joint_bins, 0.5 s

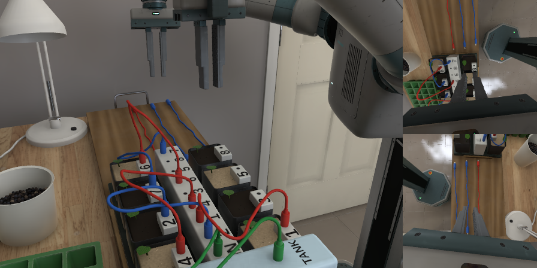R joints 95 42 -77 103 -73 88 -36, 585 -147 182, -2 33 -94, 99 16 3, 19. L joints 128 32 -101 117 -57 93 13, 458 146 258, -2 15 -99, -92 -39 -4, 19. Torso joints 693. Base. Camera 499 879 520, -3 -89 -46, -100 3 -1

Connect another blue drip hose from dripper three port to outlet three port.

135 147 117 135 106 162 97 37 105 59 108 92 136 152 138 37 128 128 128 128
